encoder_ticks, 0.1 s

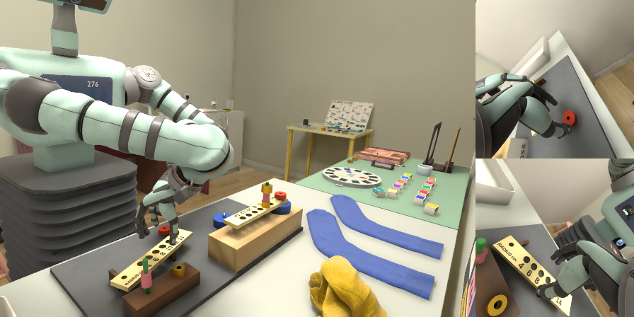R joints 93 17 -86 38 -124 143 -29, 525 -82 80, 0 -1 -100, -97 -23 0, 52, tips 13 7 105, 20 72 106, 5 72 105. L joints 53 36 -49 110 84 -79 16, 434 9 57, 0 0 -100, -25 97 0, 27, tips 12 -12 105, 13 -67 106, 5 -37 62. Torso joints 214. Camera 923 -402 369, -55 80 -25, 82 58 4
3102,2243,1071,2484,641,3670,1722,52,13,7,105,20,72,106,5,72,105,2648,2459,1490,3295,3007,1150,2227,27,12,-12,105,13,-67,106,5,-37,62,214

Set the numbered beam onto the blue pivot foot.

3097,2239,1076,2479,641,3660,1729,52,13,8,105,20,72,106,5,71,105,2647,2461,1491,3296,3007,1151,2227,27,12,-12,105,13,-67,106,5,-37,62,214
